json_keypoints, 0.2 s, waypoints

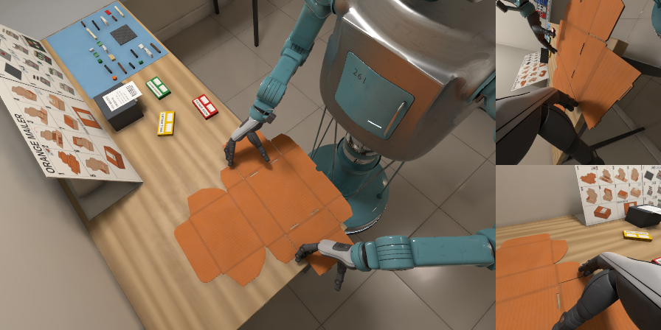R 433 -149 34, 28 58 -77, 73 -64 -22, 96, tips 15 -12 123, 21 106 124, 3 106 125. L 497 224 19, 55 15 -82, -15 99 7, 96, tips 15 12 123, 21 -106 124, 4 -106 125. Base. Camera 678 225 892, -24 -38 -89, -77 63 -6
{"right": {"points": [400.4, -218.0, 126.0, 390.9, -111.3, 46.7, 476.0, -185.8, 21.0], "thumb": [15.1, -12.0, 123.1], "index": [21.2, 105.6, 124.3], "middle": [3.3, 106.2, 124.9]}, "left": {"points": [430.4, 206.4, 117.4, 487.8, 281.0, 23.0, 505.6, 166.7, 14.8], "thumb": [15.2, 12.0, 123.1], "index": [21.3, -105.8, 124.1], "middle": [4.1, -106.2, 125.3]}, "base": [0.0, 0.0, 0.000]}

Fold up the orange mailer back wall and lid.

{"right": {"points": [379.8, -215.9, 124.1, 364.5, -109.4, 45.4, 452.4, -180.0, 18.3], "thumb": [15.0, -12.0, 123.1], "middle": [1.6, 104.3, 125.4]}, "left": {"points": [396.2, 209.3, 117.0, 450.6, 286.2, 22.6, 472.4, 172.6, 13.9], "index": [21.2, -105.7, 124.2]}, "base": [0.2, -0.2, 0.000]}
